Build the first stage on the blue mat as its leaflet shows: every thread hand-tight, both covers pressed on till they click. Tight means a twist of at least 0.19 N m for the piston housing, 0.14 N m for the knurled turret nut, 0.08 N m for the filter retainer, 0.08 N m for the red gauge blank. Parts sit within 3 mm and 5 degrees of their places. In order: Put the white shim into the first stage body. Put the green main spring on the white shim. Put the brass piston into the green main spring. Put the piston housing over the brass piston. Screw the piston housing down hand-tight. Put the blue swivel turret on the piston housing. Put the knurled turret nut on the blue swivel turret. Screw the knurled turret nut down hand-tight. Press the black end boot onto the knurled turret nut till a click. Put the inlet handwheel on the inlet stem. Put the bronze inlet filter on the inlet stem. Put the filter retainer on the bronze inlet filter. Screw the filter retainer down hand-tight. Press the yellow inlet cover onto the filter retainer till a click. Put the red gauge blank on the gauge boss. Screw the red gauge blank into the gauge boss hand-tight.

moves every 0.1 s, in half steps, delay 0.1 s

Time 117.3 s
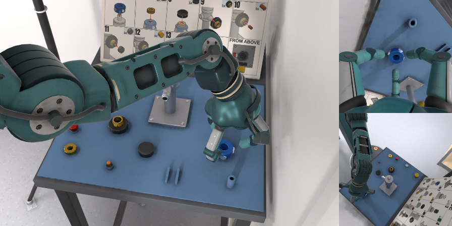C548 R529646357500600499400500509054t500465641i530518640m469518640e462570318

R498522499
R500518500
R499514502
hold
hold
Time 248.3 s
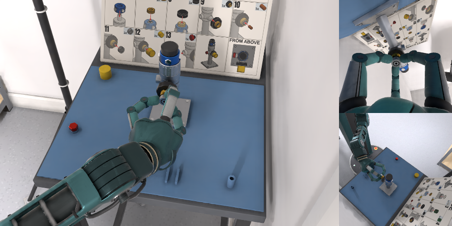C548 R498627372517501598440421511019t500483637i516509636m485509637e422623284

R500500500504500521500i491495494m509495494
R501500498509500556500
R501500498515500591500i492495495
R501500498518500606500t500506497i490494494m510494494
R501500498518500609500t500507496i489493492m511494492
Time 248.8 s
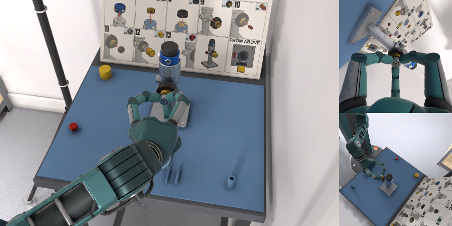C548 R498627373518500598485401503016t500484635i515509635m486508635e427623287

R501500498520498610500t500508495i488493491m512493491
R501500498520498610500
R501500498520498610500i488493492m511494492
R501500498520500610500
R501498498520500610500
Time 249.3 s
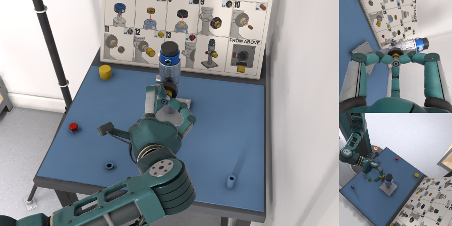C548 R498627373517500599576436487016t500484635i515509635m487508635e439620290

R501498498520498610500
R502500497520498610500
R502500497520500610500
R502500497520502610500
R502500497518502609500
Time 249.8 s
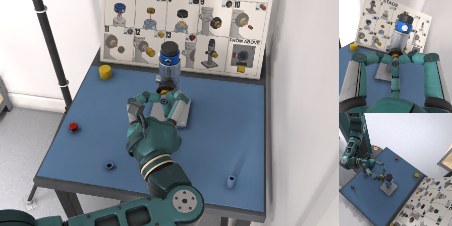C548 R498627373517500599593533484015t500484635i514508635m486508635e444619291

R504500498520500610500
R503502500520500610500
R502502497521502609500
R501502498520502610500
R501502498518502609500
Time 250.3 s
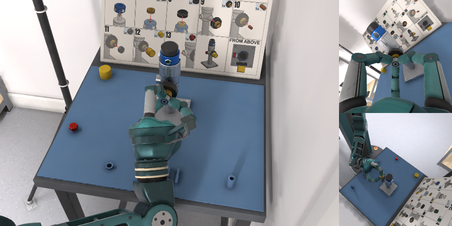C548 R498627373517500599520598497015t500484635i514508635m486508635e437621290

R502502497518502609500
R501502498518502609500
R501502498518502609500
R501502498518502606500
R501502498517502598500
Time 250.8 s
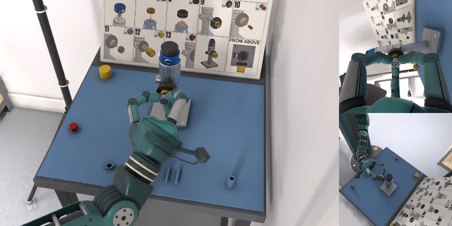C548 R498627373517500599428568513015t500484635i514508635m486508635e423623285

R501502498510502564500
R501500498505502527500t500507496i489493492m512492491
hold
hold
R501500498498500499500t500506496i491494493m510493492
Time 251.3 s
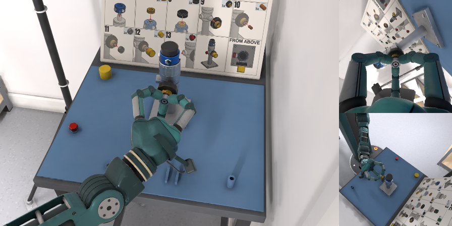C548 R498627373518500598408534517015t500484635i514508635m486508635e418623282

Rt500503498i496497497m505497497
Rt500499500i499500500m500500501
R501502498497500490500i501500500m499500500
R500502500491500457500t500498500i501501500m499501500
R502500501485500422500t500498500i502501500m499501499
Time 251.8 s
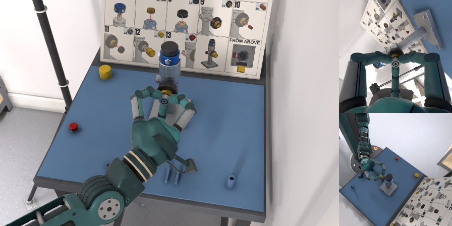C548 R498627373518500598410541516019t500483636i515509636m484509637e418623282

R503500500483500402500t500496499i503502499m497501499
R500500500484498398500
R500500500484498398500t500498500m498501499
R500500500482498397500
R499500502482498397500t500499501i501500501m499500501
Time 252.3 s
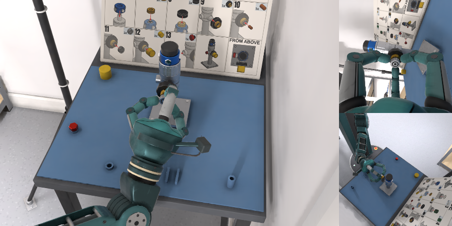C548 R498627373519500598477597505026t500479635i518511635m481511635e427623287

R499500502483498400500t500499501
R502500501481498398500
R502500501481498398500
R500500500481498398500
R500500500481500398500
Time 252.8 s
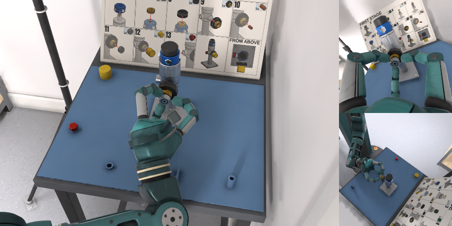C548 R498627373518499598566574489028t500478636i519511636m481511636e440620291

R500500500481500398500
R500498500481498398500
R502498501481498398500
R502500501481500398500
R500500500481500401500
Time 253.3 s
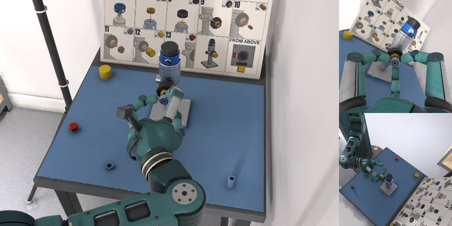C548 R498627373517499599596477483028t500478636i519511636m481511636e443619291

R498500499481500398500
R500500500481500398500
R499500502483500400500
R499500502483500400500
R500500500481502398500
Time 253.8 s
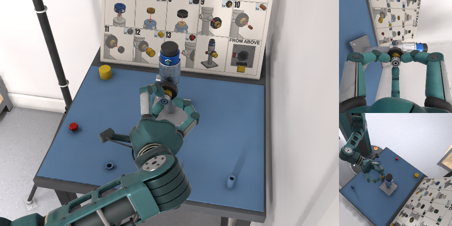C548 R498627373516500599545411492028t500478636i519511636m481511636e437621290

R500500500481502398500
R498500499481502398500
R498500499483502400500
R500500500485500406500
R500500500490500441500
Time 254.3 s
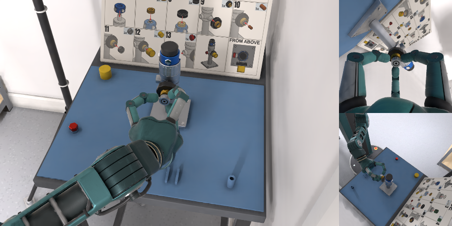C548 R498627373517501599454412508028t500478636i519511636m481511636e425623286

R498502499496502479500
R500502500
hold
hold
hold
Rt500505500i496498500m504498500
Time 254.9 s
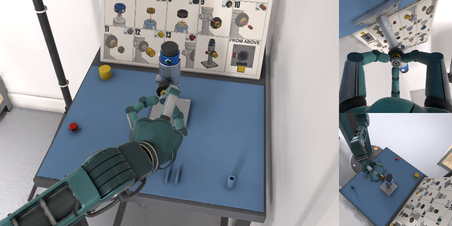C548 R498627373518501598439422511028t500478636i519511636m481511636e422623284

hold
R500500500502500501500t500505500m504498500
Rt500504500i499499500m504497500
R500500500500500503500i501500500m504497500
Rt500500499i498499499m502499498
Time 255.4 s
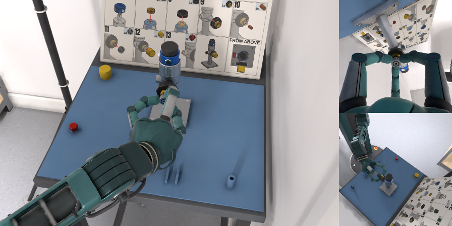C548 R498627373518500598440421511019t500484636i516509636m485509637e422623284

R500500500501500508500t500503496i492496495m507496494
R500500500504500521500t500505495i489494493m509495492
R500500500509500556500m509495494
R501500498515500591500t500505497m509495494
R501500498518500606500t500506497i490494493m510494493
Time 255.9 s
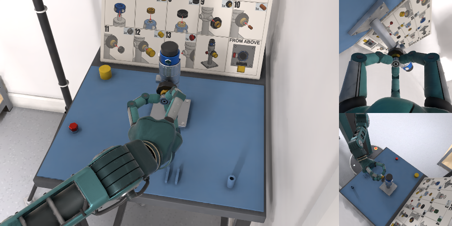C548 R498627373518500598466406507016t500484635i515508635m486508635e424623286

R501500498520500610500t500507496i489493492m511493492
R501500498520498610500i488493492m512493492
R501500498520498610500
R501500498518498609500
R501500498518500609500
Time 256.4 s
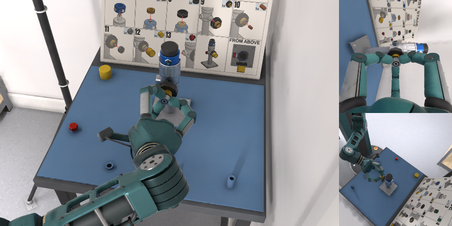C548 R498627373517500599562422489016t500484635i515508635m486508635e437621290

R501500498521500609500
R501500498521500609500
R503500500518500609500
R504500498520500610500
R504500498520502610500
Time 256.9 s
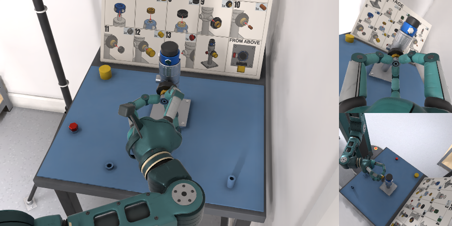C548 R498627373517500599598513483015t500484635i514508635m486508636e444619291

R503500500520502610500
R502500497520502607500
R502500497520500610500
R504500498520500610500
R504502498518502609500
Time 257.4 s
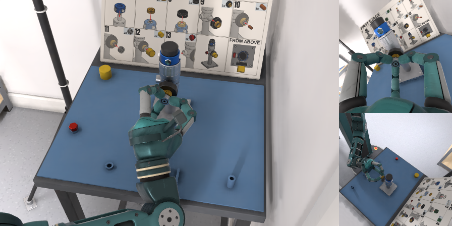C548 R498627373517500599539592493015t500484635i514508635m486508636e439620291

R502502497518502609500
R501502498520502607500
R501502498518502609500
R501502498518502609500
R501502498518502606500
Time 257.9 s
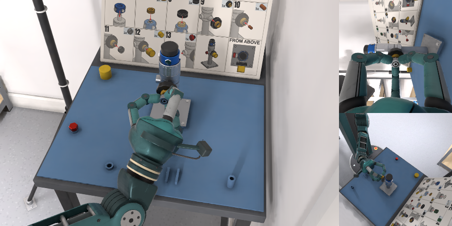C548 R498627373517500599443581510015t500484635i514508635m486508636e425623286

R501502498516502599500
R501502498509502566500
R501502498503502525500
hold
R501502498500500500500
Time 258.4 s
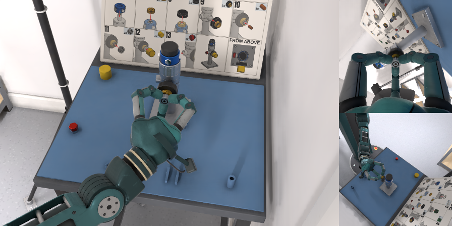C548 R498627373518500598408534517015t500484635i514508635m486508636e418623282

Ri489493492m512492491
hold
Rt500506496i491493493m510493492
Rt500503498i496497497m505497497
Rt500499500i500500501m500500501
R501502498498500499500i501500500m499500500
R501502498498500496500t500498500i501501500m499501500
R500500500494500465500t500498500i502501499m499501499
R502500501487500426500t500496500i503502499m498501499
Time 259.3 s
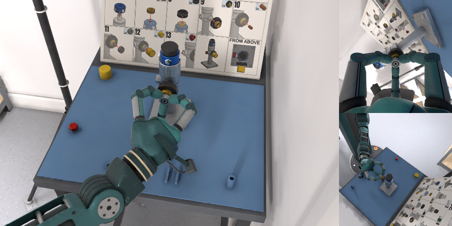C548 R498627373518501598408536516019t500483635i515509636m484509637e418623282

R502498501484500404500t500496500m498501499
R502498501484500398500t500498499m498501499
R500500500484500398500t500499500m498501500
R500500500483498400500i501500501
R499500502481498398500t500499501
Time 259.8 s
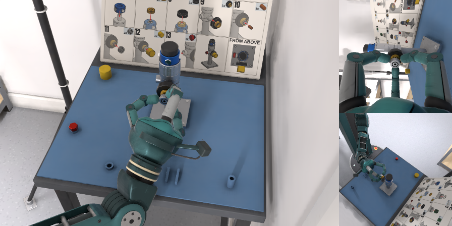C548 R498627373519500598465593507026t500478635i518511635m481511636e427623287

R499500502481498398500
R500498500481498398500
R500498500482498397500
R500500500482498397500
R502500501481498398500
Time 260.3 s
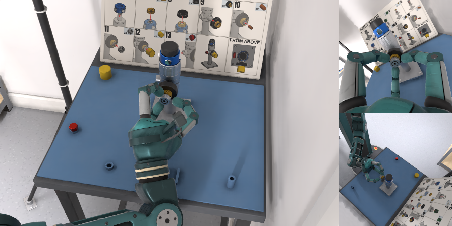C548 R498627373518499598563577489028t500478636i519511636m481511636e442619291

R502498501481498398500
R500498500480498400500i501500500
R500500500480500400500
R500500500481500398500
R500500500481500398500
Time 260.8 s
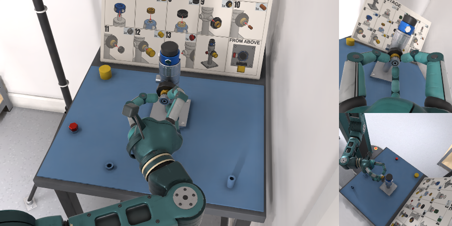C548 R498627373517499599599501483028t500477636i519511636m481511636e444619291

R500500500483500400500
R500500500483500400500
R499500502481500398500
R499498502481500398500
R500500500481500398500
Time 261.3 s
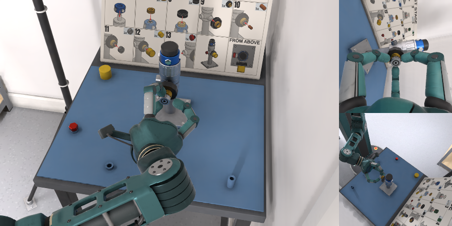C548 R498627373517500599556418490029t500477636i520511636m481511636e438621290

R500500500483502400500
R500500500483502400500
R498500499483502400500
R498500499483502402500
R498500499489502433500
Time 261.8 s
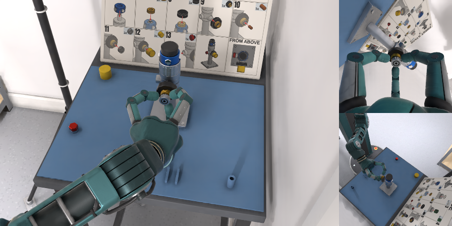C548 R498627373517501599457410508029t500477636i520511636m481511636e423623285

R500500500495500473500
R500502500
hold
hold
hold
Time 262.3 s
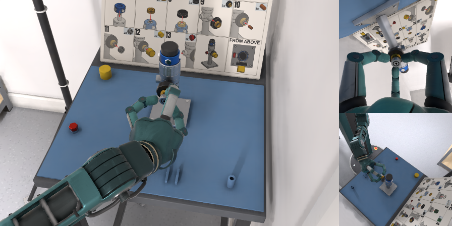C548 R498627373517501599439421511029t500477636i520511636m481511636e422623284

Rt500504500i497498500m504498500
Ri496498500
Rt500504500m504498500
Rt500503500i496498500m504498500
Rt500503500i500500501m504498500
R500500500500500503500t500503501m499500500
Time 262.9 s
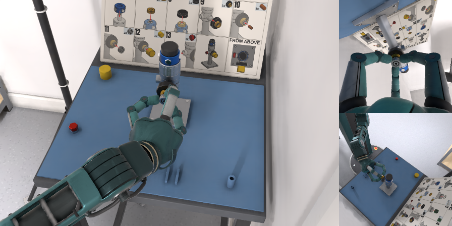C548 R498627373517501599440421511019t500483636i516509637m485509637e422623284

R502500501503500510500t500501499i496498498m503498498
R502500501505500522500t500505496i490494493m510495493
R502500501509500556500t500507494i487492490m513492490
R502500501515500588500t500507495i487493491
R501500498517500605500t500508494i486492490m514492490
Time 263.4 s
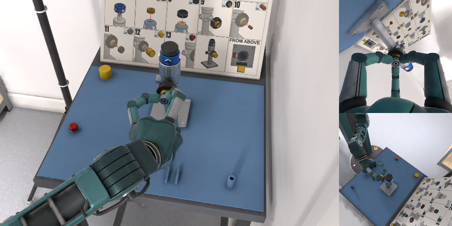C548 R498627373517500599466406506016t500484635i515508635m486508636e424623286

R501500498518500606500t500509494i485492489m515492489
R501500498520500607500t500510493i485491488m515491488
R501500498518498609500t500510494
R501500498518498609500
R501500498520500607500
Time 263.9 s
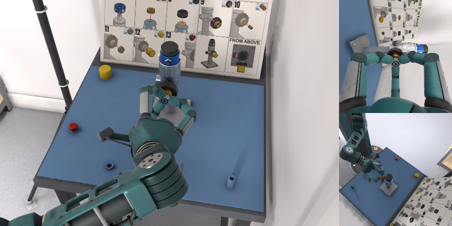C548 R498627373517500599560420490015t500484635i514508635m487508635e437621290

R501500498520500607500
R501500498521500609500
R502500497521500609500
R502500497520500607500
R502500497520500607500
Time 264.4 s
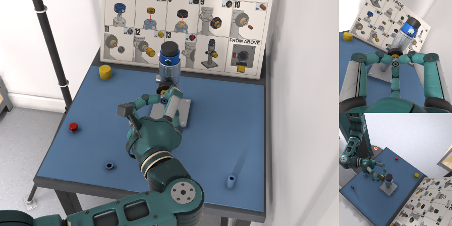C548 R498627373517500598598509483015t500484635i514508635m487508635e444619291

R502500497520500607500
R502500497520500607500
R501500498520500607500t500510493i486492490
R501500498520502607500
R502500497520502607500
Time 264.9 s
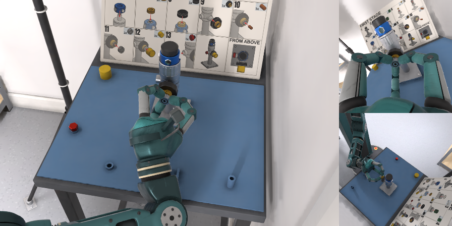C548 R498627374517500599545589492015t500484635i513508635m486508635e440620291

R502500497520502607500
R502500497520502607500
R502500497520502607500
R501500498518502606500
R501500498518500606500
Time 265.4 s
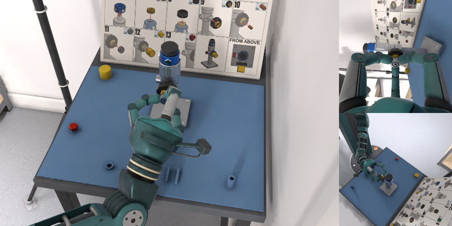C548 R498627374518500598449585509015t500484635i513508635m486508635e426623287

R502502497517500600500
R502502497511502573500
R501500498505502539500
R501500498502502517500
hold
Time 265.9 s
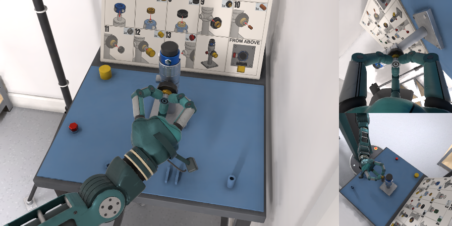C548 R498627373518500598408535517015t500485635i514508635m486508635e418623282

hold
Rt500507495i489493492m512493492
Rt500503499i496497498m505497498
Rt500499500i500500501m500500501
R500502500499500492500t500499500i501500500m499500500
R500502500494498462500t500498499i501501499m499500499
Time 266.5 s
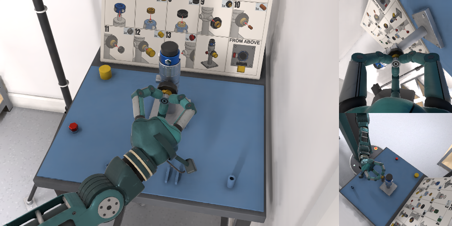C548 R498627373518500598408535517018t500484636i515509637m484509637e418623282

R502500501488500432500t500498500i501501499m499501499
R502500501485500416500t500496499i503502499m497501499
R500500500486500418500
R500502500491500447500t500498500i502501500m498501499
Rt500499501m499501500
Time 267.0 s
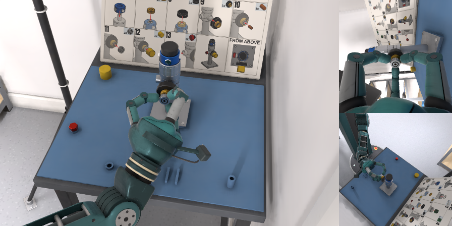C548 R498627373518500598446584510026t500479635i518511635m482511636e423623285

Ri501501501
Rt500499501m500500501
Rt500503501i499499501m501499501
Rt500505501i496498501m504498501
Ri496498500
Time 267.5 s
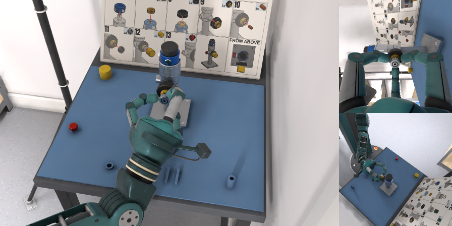C548 R498627373518500598449585510026t500480636i519511636m481511636e425623286

Rt500504500i495497500m504497500
Rt500499500i495497500m500500499
R500500500
R500500500500500503500t500503498i497498497m505497497
R500498500503500510500t500507496i492495493m510494494
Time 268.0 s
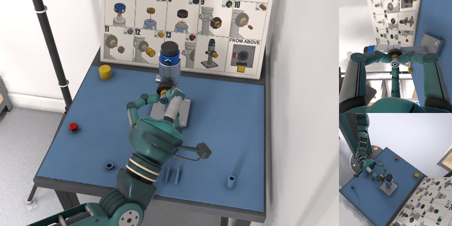C548 R499627373518500598448585510019t500482637i513508637m483510636e424623286

R499498502504500521500i493496494
R498498499507500539500t500507496i492495494m511494494
R498498499509500556500t500508495i490494492m512493492
R500498500510500564500i489494491m513493491
R500498500512500563500t500509494i488493490m514492490
